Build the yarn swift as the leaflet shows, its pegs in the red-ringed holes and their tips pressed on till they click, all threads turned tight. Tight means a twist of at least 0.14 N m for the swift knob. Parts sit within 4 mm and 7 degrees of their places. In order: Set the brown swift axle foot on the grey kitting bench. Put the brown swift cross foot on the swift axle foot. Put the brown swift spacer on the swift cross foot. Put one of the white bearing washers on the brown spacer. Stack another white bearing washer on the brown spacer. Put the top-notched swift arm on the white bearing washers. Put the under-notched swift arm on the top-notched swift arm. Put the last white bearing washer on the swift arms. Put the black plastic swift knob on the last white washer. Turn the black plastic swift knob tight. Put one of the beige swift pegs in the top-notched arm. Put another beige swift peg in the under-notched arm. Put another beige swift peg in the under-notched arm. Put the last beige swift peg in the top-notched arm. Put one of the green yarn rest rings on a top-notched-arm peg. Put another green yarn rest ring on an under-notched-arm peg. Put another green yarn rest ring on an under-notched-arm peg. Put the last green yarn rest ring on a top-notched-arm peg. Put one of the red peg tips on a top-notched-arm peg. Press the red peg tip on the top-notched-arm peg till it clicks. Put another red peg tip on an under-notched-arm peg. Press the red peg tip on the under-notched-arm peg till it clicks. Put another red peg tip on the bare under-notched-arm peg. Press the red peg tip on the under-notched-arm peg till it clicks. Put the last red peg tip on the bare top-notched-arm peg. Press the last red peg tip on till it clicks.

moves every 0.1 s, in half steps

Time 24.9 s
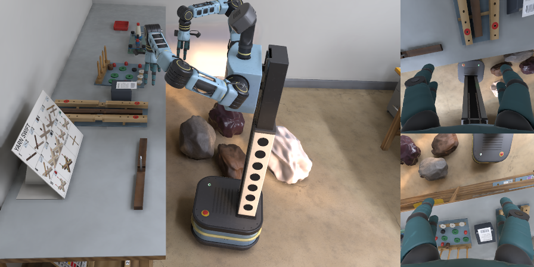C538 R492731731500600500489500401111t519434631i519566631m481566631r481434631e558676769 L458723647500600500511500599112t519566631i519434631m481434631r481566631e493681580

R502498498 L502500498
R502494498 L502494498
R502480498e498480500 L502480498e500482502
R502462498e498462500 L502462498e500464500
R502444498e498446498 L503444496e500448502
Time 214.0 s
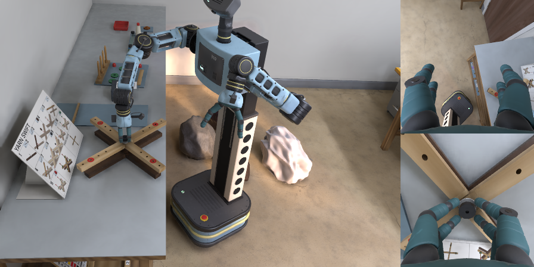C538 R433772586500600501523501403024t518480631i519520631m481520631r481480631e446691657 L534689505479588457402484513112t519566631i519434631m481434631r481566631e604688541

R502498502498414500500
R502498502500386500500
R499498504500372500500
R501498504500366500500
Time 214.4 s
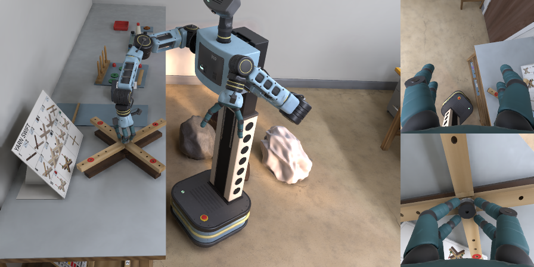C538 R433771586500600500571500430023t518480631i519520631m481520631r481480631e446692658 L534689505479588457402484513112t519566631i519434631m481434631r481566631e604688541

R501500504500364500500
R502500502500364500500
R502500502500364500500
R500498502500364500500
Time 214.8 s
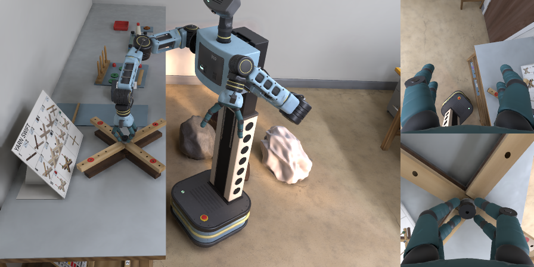C538 R433772586500600500600500500023t518480631i519520631m481520631r481480631e445693658 L534689505479588457402484513112t519566631i519434631m481434631r481566631e604688541

R501498504500364500500
R501498504500364500500
R501498504498364500500
R502498502498364500500
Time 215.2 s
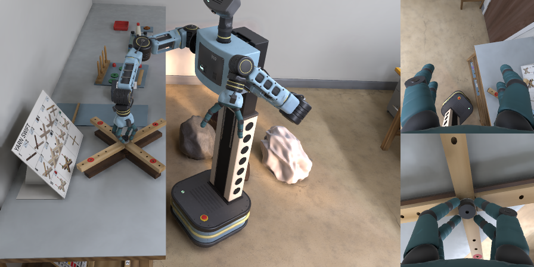C538 R434771586500600500571500571023t518480631i519520631m481520631r481480631e445694659 L534689505479588457402484513112t519566631i519434631m481434631r481566631e604688541

R500500502498362500500
R500500502500362502500
R499498504500364502500
R501498504500364500500e502500500
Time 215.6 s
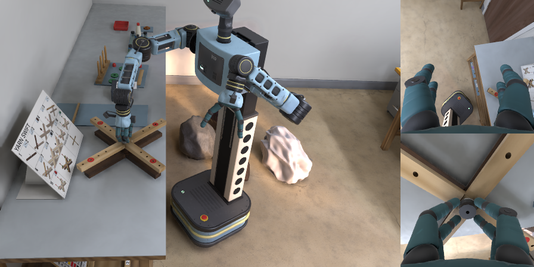C538 R433772586500600500510500600023t518480631i519520631m481520631r481480631e445696659 L534689505479588457402484513112t519566631i519434631m481434631r481566631e604688541

R501498504500364500500
R501498504500364500500
R502500502500364500500
R499500504500364500500
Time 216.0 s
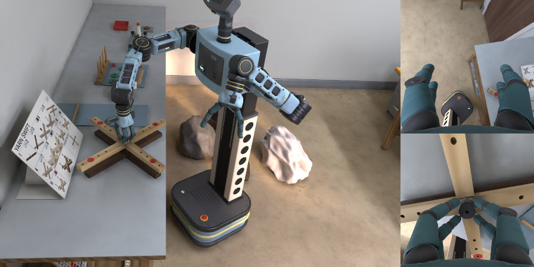C538 R433771586500600500430500571023t518480631i519520631m481520631r481480631e445696659 L534689505479588457402484513112t519566631i519434631m481434631r481566631e604688541

R500500502500364500500
R502498502498364500500
R502498502498364500500
R501498504500364500500
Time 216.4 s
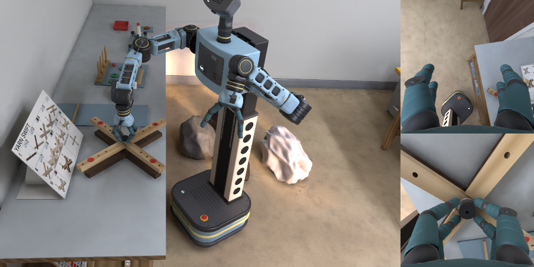C538 R433772586500600500400500501023t518480631i519520631m481520631r481480631e445697660 L534689505479588457402484513112t519566631i519434631m481434631r481566631e604688541

R501498504500364500500
R502498502500362500500
R502498502500362500500
R500500502500378500500
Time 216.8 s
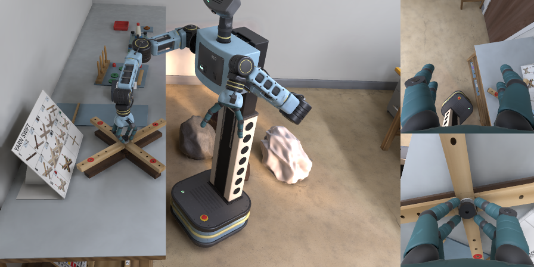C538 R433771586500600500429500430023t518480631i519520631m481520631r481480631e445697660 L534689505479588457402484513112t519566631i519434631m481434631r481566631e604688541

R499500504500406500500
R501500504500438500500
R501498504
hold
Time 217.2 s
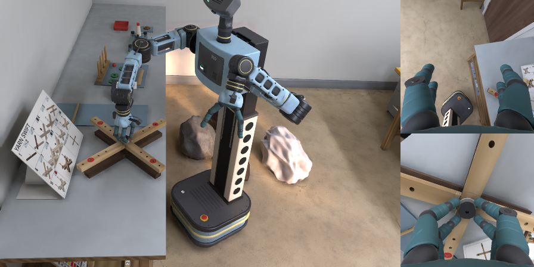C538 R433772586500600500465500406023t518480631i519520631m481520631r481480631e445698660 L534689505479588457402484513112t519566631i519434631m481434631r481566631e604688541

hold
Rt500505500i500496500m500495500r500504500
hold
R502498502500500500500t500505500i500496500m500495500r500504500
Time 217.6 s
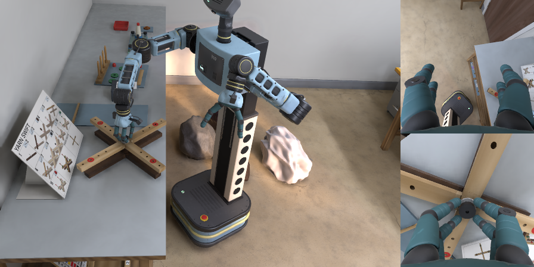C538 R433771586500600500466500406018t518483631i519518631m481517631r481482631e445698660 L534689505479588457402484513112t519566631i519434631m481434631r481566631e604688541

Rt500505500i500496500m500495500r500504500
Rt500505500i500496500m500495500r500504500
Rt500505500i500496500m500495500r500504500
Rt500500499i500496500m500500499r500504500
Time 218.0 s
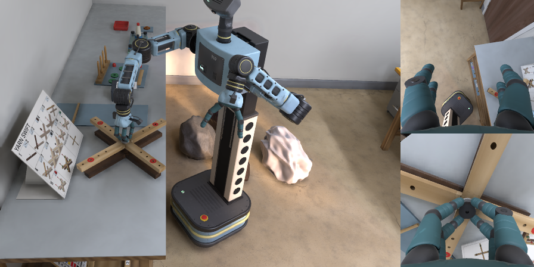C538 R434771586500600500467500406009t519488632i519513631m481513632r481486631e445698660 L534689505479588457402484513112t519566631i519434631m481434631r481566631e604688541

Ri500496500m500500499r500505500
Rt500503499i500499499m500496498r500502499
Rt500507498i500494497m500490497r500506497
Rt500510497i500490495m500486495r500511495
Rt500510497i500488495m500485495r500512495
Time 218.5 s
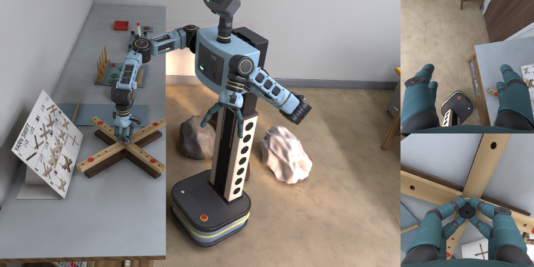C538 R433771586500600500467500406004t519490631i519511630m481511630r481489630e445698660 L534689505479588457402484513112t519566631i519434631m481434631r481566631e604688541

R500498502500508500500
R499498504500522500500m500488495
R501498504500552500500t499507497
R501498504500590500500
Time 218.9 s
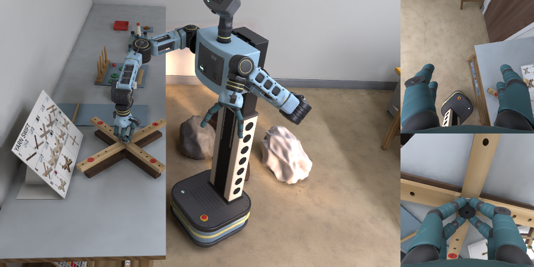C538 R433771586500600500450500413002t519491631i519510630m481510631r481489630e445698660 L534689505479588457402484513112t519566631i519434631m481434631r481566631e604688541

R501498504500618500500e503490496
R501498504500634500500
R501498504500638500500
R500498502500642500500
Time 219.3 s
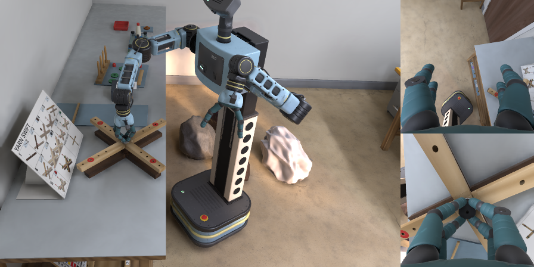C538 R434772586501600501405501470002t519491631i519510630m481510631r481490630e445696659 L534689505479588457402484513112t519566631i519434631m481434631r481566631e604688541

R500498502500642502500
R500498502500642502500
R501498504500642502500
R501498504498642500500
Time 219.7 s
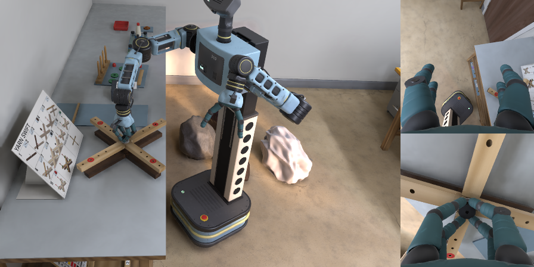C538 R433772586500600500413500549002t519491631i519510630m481510631r481489630e445696659 L534689505479588457402484513112t519566631i519434631m481434631r481566631e604688541

R501498504498642500500
R502498502500642500500
R502498502500642500500
R502500502500640500500
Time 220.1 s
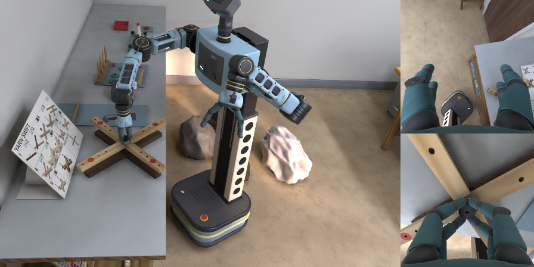C538 R434772586500600500476500597002t519491631i519510630m481510631r481490630e445696659 L534689505479588457402484513112t519566631i519434631m481434631r481566631e604688541

R500500502500640500500
R499500504500642500500e504492493
R500498502500642500500
R500498502500642500500
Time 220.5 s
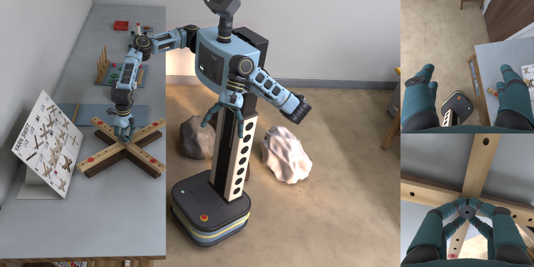C538 R433772586500600500553500585002t519491630i519510630m481510631r481490630e445694659 L534689505479588457402484513112t519566631i519434631m481434631r481566631e604688541

R500498502500626500500
R501498504500598500500
R501498504500564500500
hold
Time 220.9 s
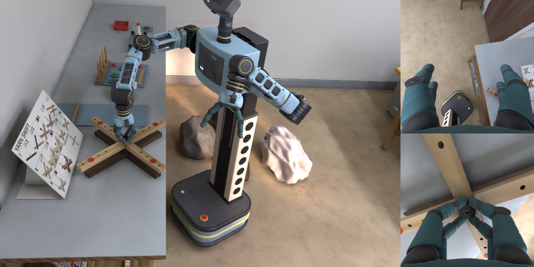C538 R433772586500600500589500546002t519491630i519510630m481510631r481490630e445694659 L534689505479588457402484513112t519566631i519434631m481434631r481566631e604688541

hold
R500498502500504500500
hold
hold
